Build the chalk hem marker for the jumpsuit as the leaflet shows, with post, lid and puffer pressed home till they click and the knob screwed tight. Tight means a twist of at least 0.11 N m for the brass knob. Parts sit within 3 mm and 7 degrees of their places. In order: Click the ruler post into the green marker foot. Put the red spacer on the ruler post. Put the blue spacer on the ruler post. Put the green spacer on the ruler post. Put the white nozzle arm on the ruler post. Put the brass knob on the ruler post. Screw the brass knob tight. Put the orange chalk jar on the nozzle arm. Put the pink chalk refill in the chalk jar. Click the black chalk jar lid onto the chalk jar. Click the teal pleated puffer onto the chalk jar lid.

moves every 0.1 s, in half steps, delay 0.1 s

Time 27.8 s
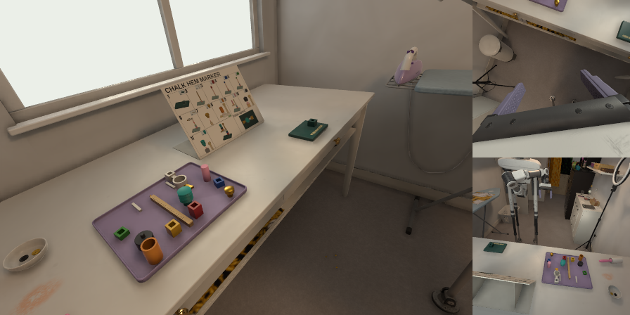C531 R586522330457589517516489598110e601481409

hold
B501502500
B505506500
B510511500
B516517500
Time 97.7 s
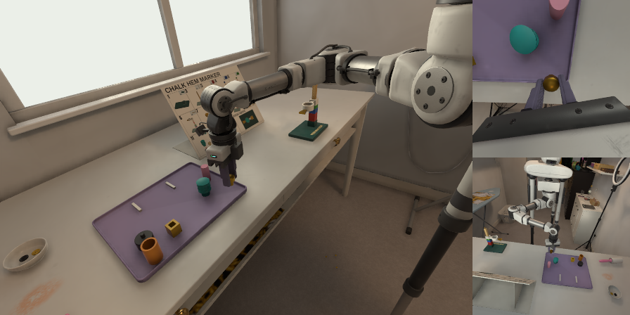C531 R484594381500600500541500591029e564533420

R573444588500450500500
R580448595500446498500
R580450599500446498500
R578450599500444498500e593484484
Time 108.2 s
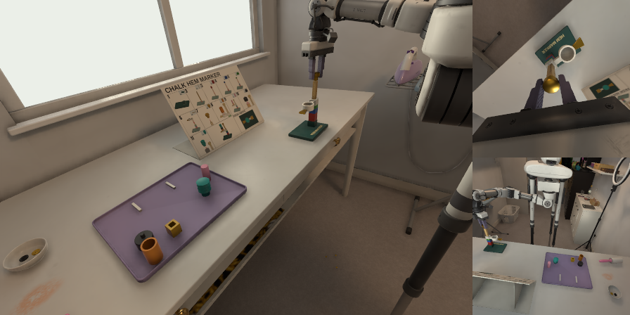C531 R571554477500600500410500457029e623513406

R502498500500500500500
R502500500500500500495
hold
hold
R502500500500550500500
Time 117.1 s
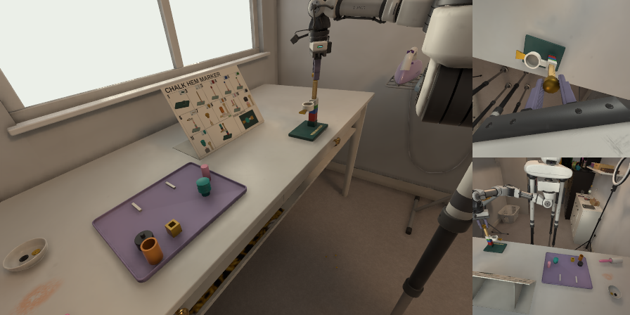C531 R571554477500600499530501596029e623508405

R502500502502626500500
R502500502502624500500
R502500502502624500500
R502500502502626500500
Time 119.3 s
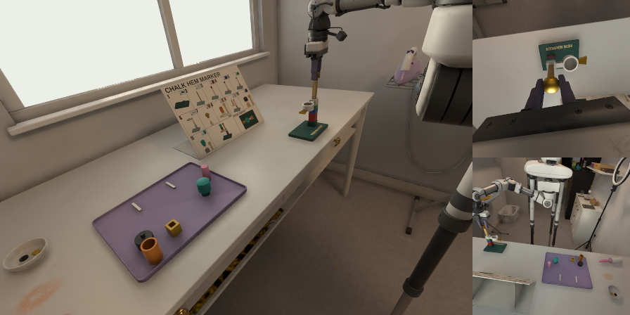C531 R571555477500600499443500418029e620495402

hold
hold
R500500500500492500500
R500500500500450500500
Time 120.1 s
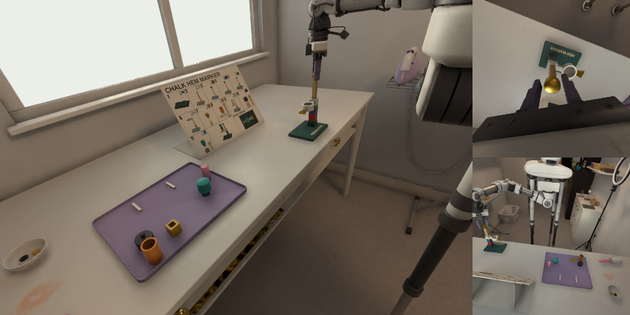C531 R571555477500600500495500400040e621498403

R500500500502376498500
R500502500502376500500
R500500500500378498500
R500500500500378498500
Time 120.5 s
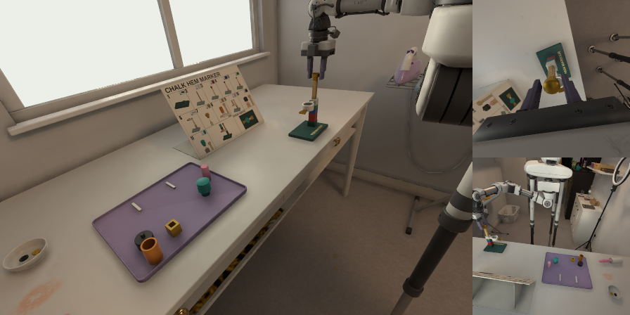C531 R571555477500600500574500433040e622502403

R500500500500376500500
R500500498500376500500
R500500500500378500500
R500500500500378498500
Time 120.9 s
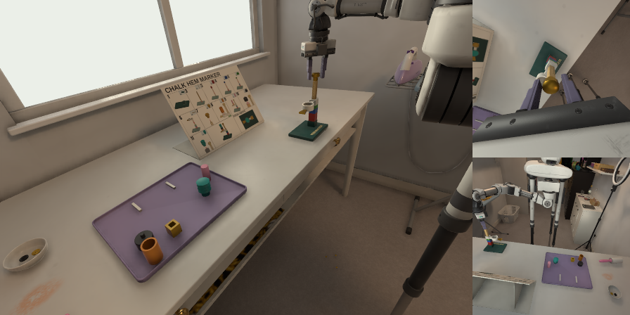C531 R571555477500600500599500515040e623505404

R500500500500376498500
R500502500500376500500
R500502500500378500500
R500500500500378500500
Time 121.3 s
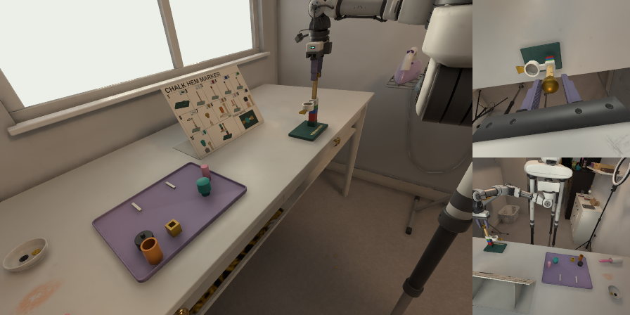C531 R571555477500600500550500586040e623508405

R500500500500376498500
R500500500500376498500
R498500500500376500500
R500500500500378500500
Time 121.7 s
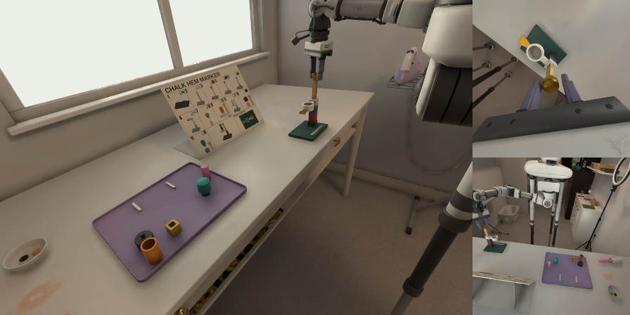C531 R571555477500600500465500594040e623510405

R500500500500378498500
R500500500500376498500
R500500500498376500500
R500500500498378500500
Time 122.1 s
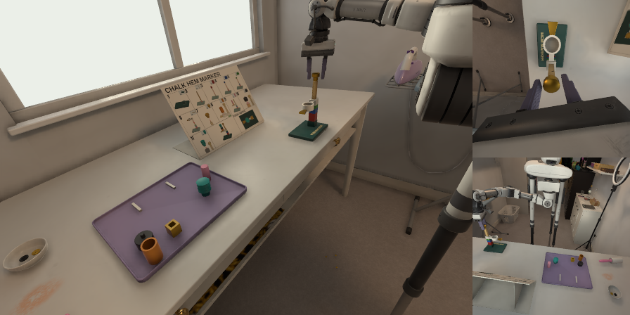C531 R571555477500600501405500532040e623512406

R500500500500386500485
R500500500502426500500
R500500500500470498500
hold
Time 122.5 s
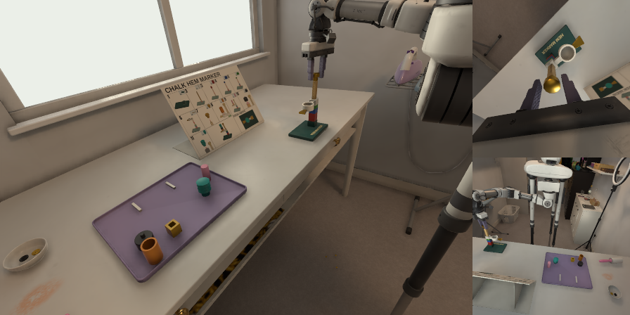C531 R571555477499600500409500459040e623513406

hold
hold
R502500500500500500495
hold
hold
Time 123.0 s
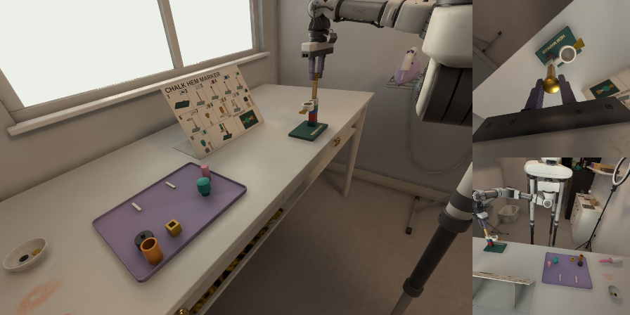C531 R571555477500600500410500456029e623513406

R502500502500550500500
R502500502500600500500
R502500500500622500500e500500500
R502500500500624500500
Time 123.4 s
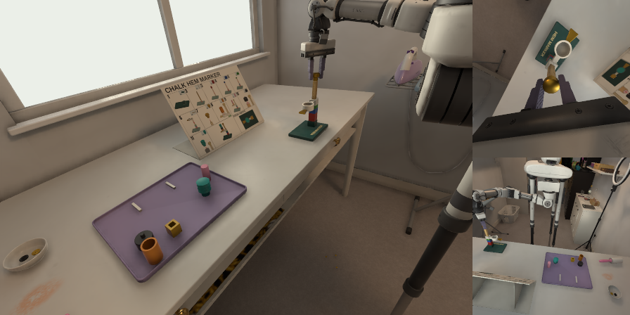C531 R571555477500600500400500499029e623512406

R502500502500626500500
R502500502502626500500
R502500502502624500500
R500500502502624502500
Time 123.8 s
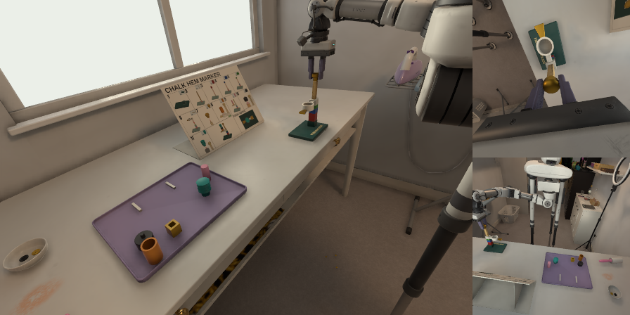C531 R571555477500600500436500577029e623512406

R500500502502624502500
R502500502502624500500
R502500502502626500500
R502500502502626500500
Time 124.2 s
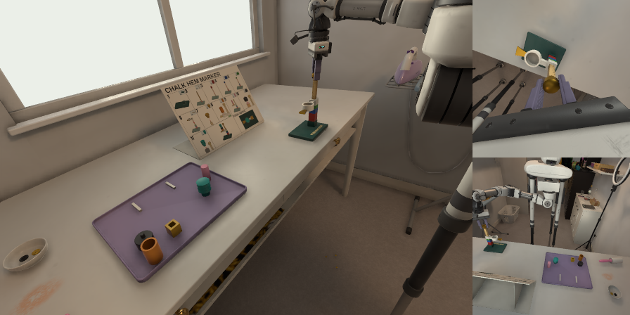C531 R571555477500600500519500598029e623510405

R500500502502624500500
R502500502502624500500
R502500502502626500500
R502500502502626500500
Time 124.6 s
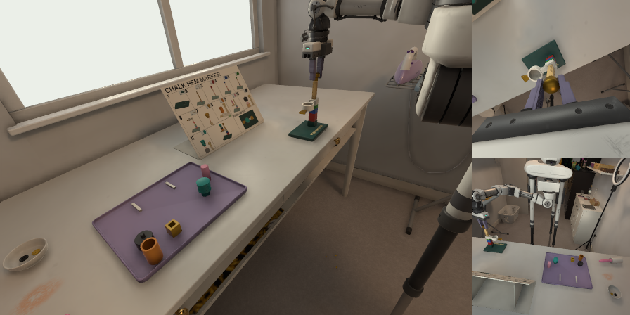C531 R571555477500600500588500547029e623507405

R502500502500624500500
R502500502500624500500
R502500502500624500500
R502500502502626500500
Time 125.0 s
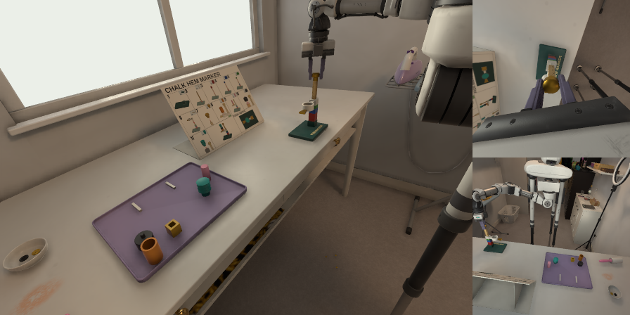C531 R571555477500600500592500461029e622504404

R502500502502626500500
R502500502500624500500
R502500502500624500500e496488497
R502500502502626500500
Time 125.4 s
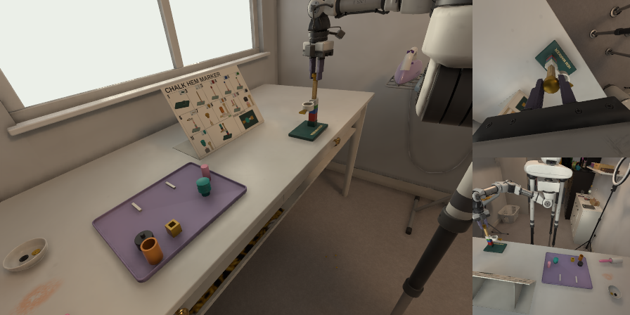C531 R571555477500600500528499404029e622500403

R502500502502626500500
R502500502502616500500
R502500502502576500500
hold
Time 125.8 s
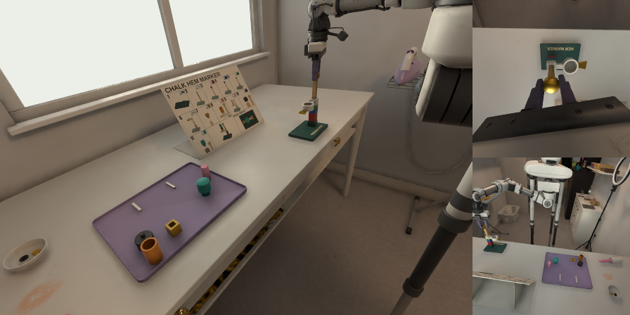C531 R571555477500600500448500415029e621496402

hold
hold
R502500502500500500511
hold
hold
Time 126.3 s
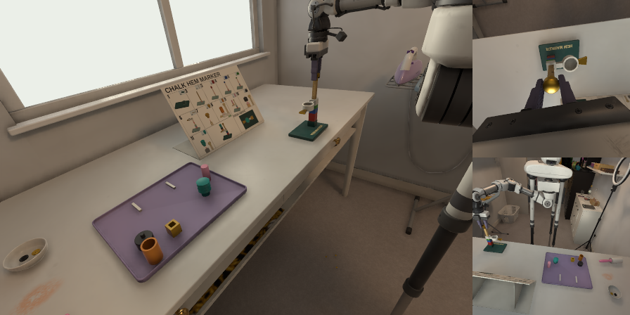C531 R571555477500600499443499418029e620496402

hold
hold
hold
R500500500500474500500
R500500500500428500500
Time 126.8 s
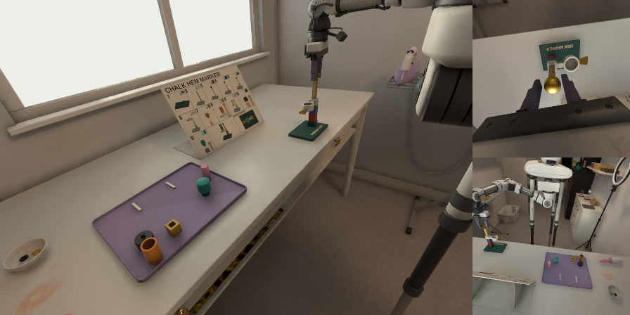C531 R571555477500600500443500418040e620496402

R500500500500394500500
R500500500500380500500
R500502500500378500500
R500502500500378500500
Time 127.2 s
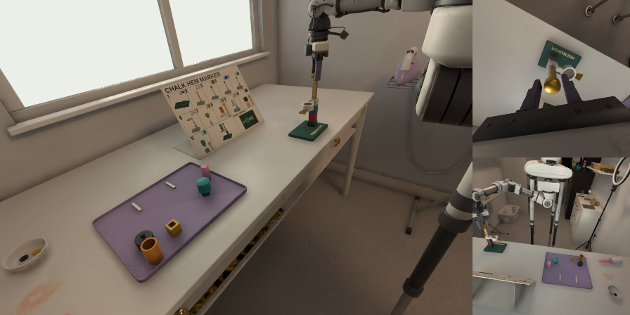C531 R571555477500600500505500400040e621499403

R500500500500378500500
R500500500502378498500
R500500500500378500500
R500500500500380500500
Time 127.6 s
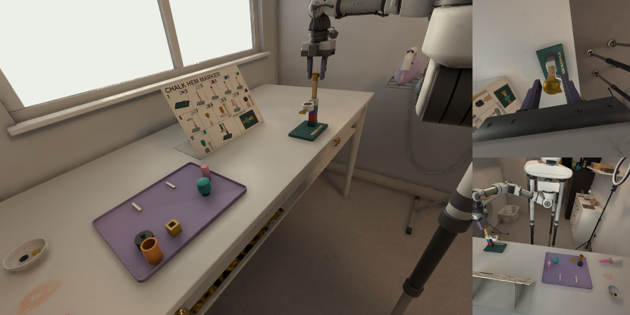C531 R571555477500600500580500440040e622502404

R500500500500380500500
R500500500500378500500
R500500500500378498500
R500500500500378498500
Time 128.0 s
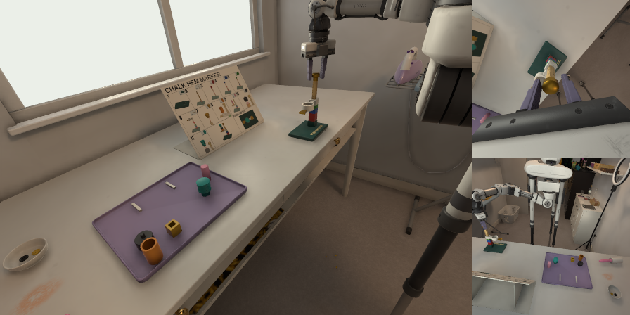C531 R571555477500600500597500523040e623506404

R500500500500404500483
R500500500500450500500
hold
hold
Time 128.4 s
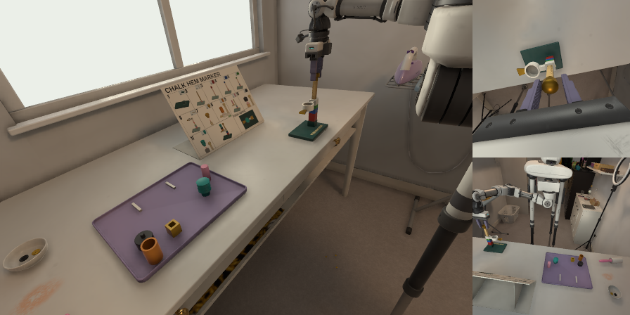C531 R571555477500600500563500578040e623508405

hold
hold
R502500502500502500491
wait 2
R502500502500550502500
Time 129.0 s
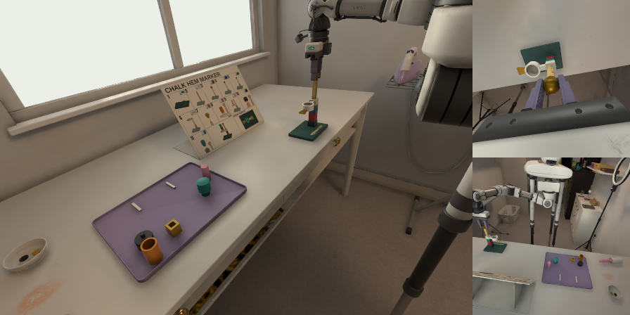C531 R571555477500600500563500578028e623507405

R502500502500598502500
R502500502500620500500
R502500502500624500500e501492496
R502500502502624502500
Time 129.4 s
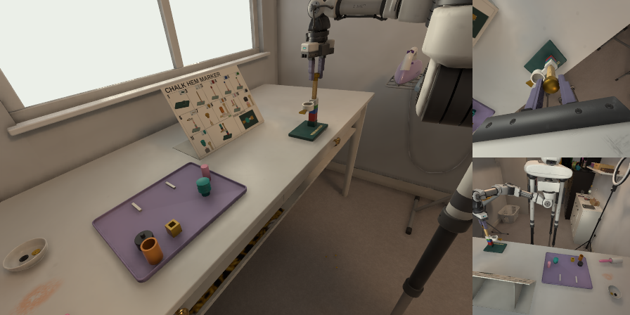C531 R571555477500600500597500524028e623506404

R502500502502624500500
R502500502500624500500
R502500502500624502500
R502500502502624502500
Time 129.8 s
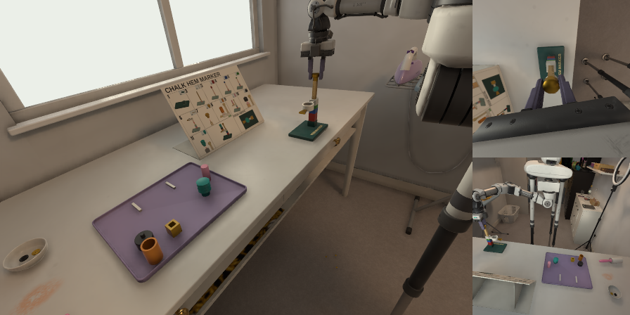C531 R571555477500600499580499441028e622503404

R502500502502624500500
R502500502502624500500
R502500502502624500500
R502500502502624500500
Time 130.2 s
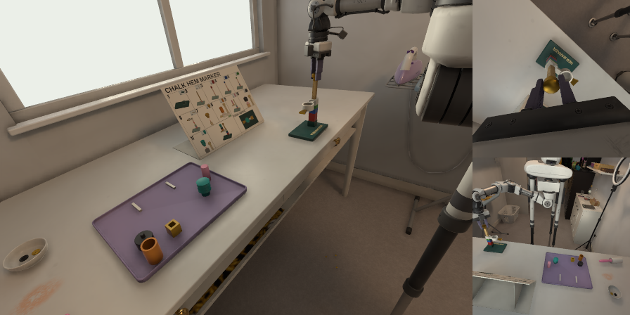C531 R571555477500600499506499400028e621499403

R502500502502618500500
R502500502502578500500
hold
R502500502500510500500
